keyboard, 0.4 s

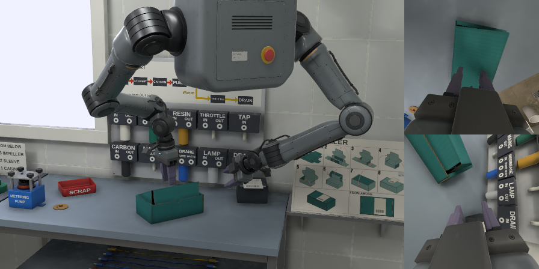R 103 597 1845, -47 57 67, -8 -79 61, 46. L -116 600 1833, 8 99 6, 52 1 -85, 40. Base. Camera 731, 0 23 97, 100 -1 0

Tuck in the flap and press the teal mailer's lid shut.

R> d78 f3 s4 i18 e21 l6 L> d4 f38 s7 k1 j1
